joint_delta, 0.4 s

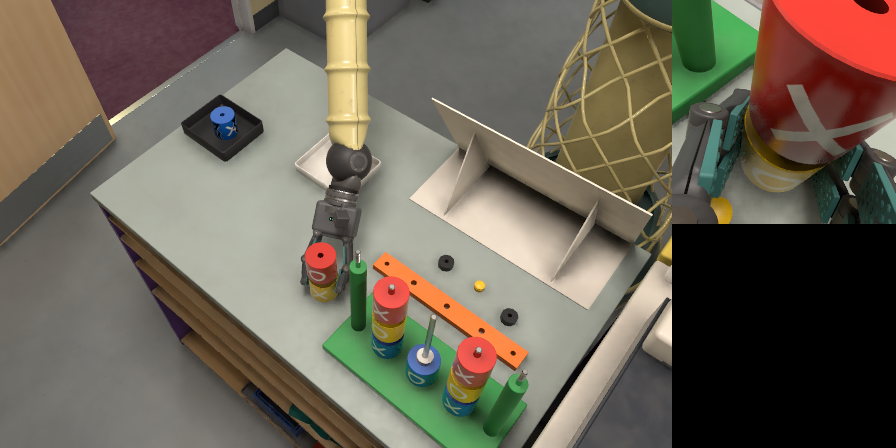R joints 90 46 43 81 -17 14 -52, 938 -385 39, 76 20 -62, 26 -97 0, 55. Torso joints 818. Camera 1402 -37 1045, -48 -32 -82, -52 85 -3

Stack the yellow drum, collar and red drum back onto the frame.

R623483397579589537495490
